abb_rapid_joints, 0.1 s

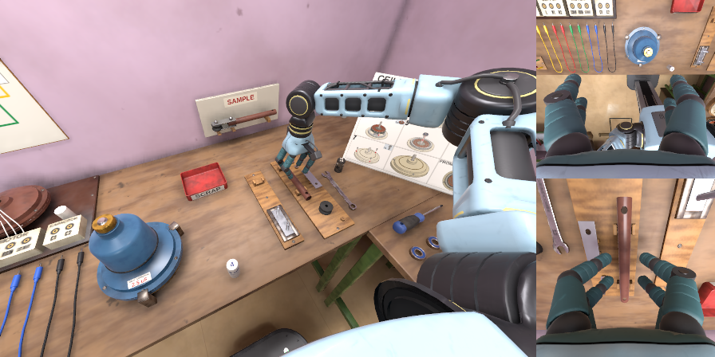R joints 115 55 -123 96 103 -76 -56, 497 -299 78, 0 0 -100, -3 100 0, 35, tips 19 -26 131, 19 26 131, -19 26 131, -19 -26 131. L joints 160 31 -129 70 -39 115 -60, 412 240 459, 0 0 -100, 0 -100 0, 112, tips 19 66 131, 19 -66 131, -19 -66 131, -19 66 131. Torso joints 617. Base. Head -25 47. Camera 125 -34 517, 62 -29 -73, -42 -91 0
T_ROB_R: MoveAbsJ [114.7,55.3,-123.1,96.1,102.7,-76.4,-56.2], vmax, fine, tool0;
T_ROB_R: g_MoveTo 35.2;
T_ROB_R: Set_thumb [18.6,-25.6,131.0];
T_ROB_R: Set_index [18.6,25.9,131.2];
T_ROB_R: Set_middle [-18.6,25.9,131.2];
T_ROB_R: Set_ring [-18.6,-25.9,131.2];
T_ROB_L: MoveAbsJ [160.3,30.8,-129.2,70.0,-38.8,115.2,-60.1], vmax, fine, tool0;
T_ROB_L: g_MoveTo 111.7;
T_ROB_L: Set_thumb [18.6,66.1,131.0];
T_ROB_L: Set_index [18.6,-66.1,131.0];
T_ROB_L: Set_middle [-18.6,-66.1,131.0];
T_ROB_L: Set_ring [-18.6,66.1,131.0];
Set_torso [616.8];
Set_base [0.0,0.0,0.0];
Set_head [-25.0,47.0];

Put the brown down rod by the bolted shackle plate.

T_ROB_R: MoveAbsJ [112.0,56.0,-124.1,97.2,100.6,-73.1,-55.0], vmax, fine, tool0;
T_ROB_R: Set_thumb [18.6,-25.8,131.1];
T_ROB_R: Set_index [18.6,25.8,131.3];
T_ROB_R: Set_middle [-18.6,25.8,131.3];
T_ROB_R: Set_ring [-18.6,-25.8,131.3];
Set_base [0.1,0.0,0.0];
